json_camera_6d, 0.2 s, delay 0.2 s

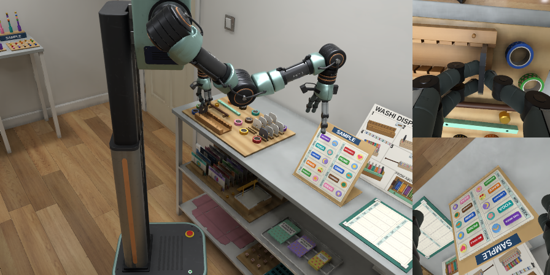R 401 -68 1299, -4 84 54, -5 -55 84, 126, tips 0 -75 146, 12 74 147, -12 74 147. L -12 -172 1822, 0 84 54, -62 -43 66, 0, tips 0 9 145, 12 -8 146, -12 -8 146. Base. Camera 943, 4 -84 -55
{"right": {"position": [0.401, -0.068, 1.299], "rotation": [-0.998, -0.007, -0.062, -0.048, -0.545, 0.837], "gripper": 0.126, "thumb": [0.000, -0.075, 0.146], "index": [0.012, 0.074, 0.147], "middle": [-0.012, 0.074, 0.147]}, "left": {"position": [-0.012, -0.172, 1.822], "rotation": [-0.782, 0.339, -0.523, -0.623, -0.425, 0.656], "gripper": 0.000, "thumb": [0.000, 0.009, 0.145], "index": [0.012, -0.008, 0.146], "middle": [-0.012, -0.008, 0.146]}, "base": [0.000, 0.000, 0.000]}

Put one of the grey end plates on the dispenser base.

{"right": {"position": [0.401, -0.068, 1.300], "rotation": [-0.998, -0.007, -0.061, -0.048, -0.546, 0.836], "gripper": 0.126, "thumb": [0.000, -0.075, 0.146], "index": [0.012, 0.074, 0.147], "middle": [-0.012, 0.074, 0.147]}, "left": {"position": [-0.011, -0.169, 1.825], "rotation": [-0.787, 0.322, -0.526, -0.617, -0.426, 0.661], "gripper": 0.000, "thumb": [0.000, -0.009, 0.135], "index": [0.012, 0.007, 0.139], "middle": [-0.012, 0.007, 0.139]}, "base": [0.000, 0.000, 0.000]}
